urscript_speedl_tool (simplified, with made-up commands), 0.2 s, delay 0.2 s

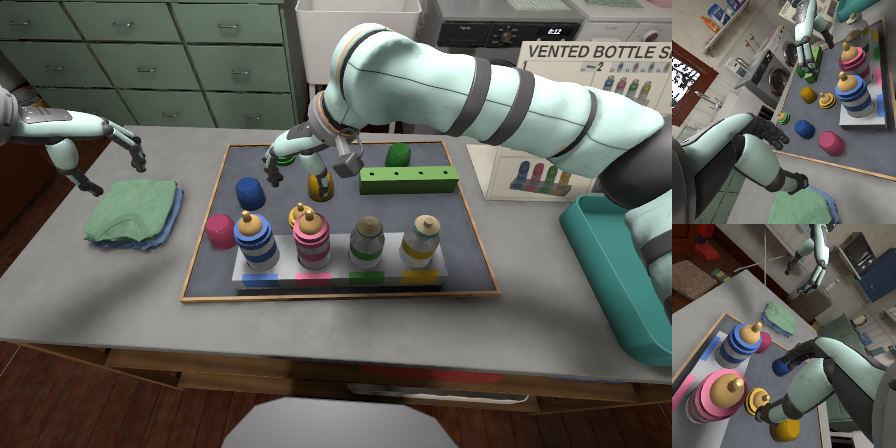R -58 317 303, -1 100 -1, -94 0 35, 64, tips 13 1 104, 18 78 105, 3 78 105. L -302 278 286, 0 100 0, -63 0 -78, 46, tips 12 -10 105, 18 -68 105, 3 -69 105. Base. Head 3 45. Camera 493, -1 81 59, 100 1 0

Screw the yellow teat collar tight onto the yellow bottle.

right: speedl(in_tool([-0.050, 0.028, 0.068, 0.00, -0.02, -0.74]), a=5)
right: rq_move(51)
right: set_thumb([0.000, 0.000, 0.000])
right: set_index([0.000, 0.000, 0.000])
right: set_middle([0.000, 0.000, 0.000])
left: speedl(in_tool([0.000, 0.000, 0.000, 0.00, 0.00, 0.00]), a=5)
left: rq_move(108)
left: set_thumb([0.000, 0.000, 0.000])
left: set_index([0.000, 0.000, 0.000])
left: set_middle([0.000, 0.000, 0.000])
set_base([0.000, 0.000, 0.00])
set_head([0.00, 0.00])
